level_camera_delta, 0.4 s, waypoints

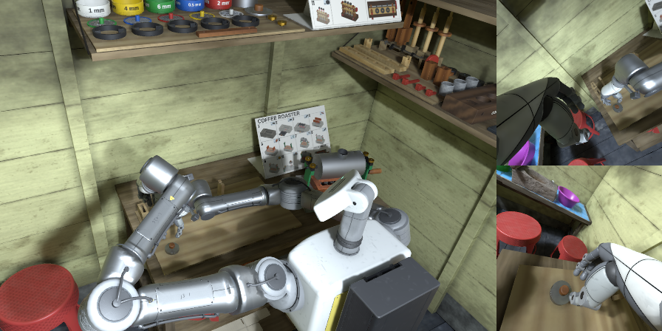R -221 1117 1097, 0 100 0, -100 0 2, 33, tips 15 26 134, 26 75 135, 7 75 135, -11 44 72. L -225 819 917, 0 100 0, 49 0 -87, 40, tips 14 -23 134, 25 -79 135, 7 -79 135, -11 -44 71. Base. Camera 1202, 4 58 82, 100 -7 0

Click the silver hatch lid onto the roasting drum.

R503548495500500500501t500500500m500500501r500500500 L499500498500500500499t500500500i500500500m500500500r500500500 B500500500
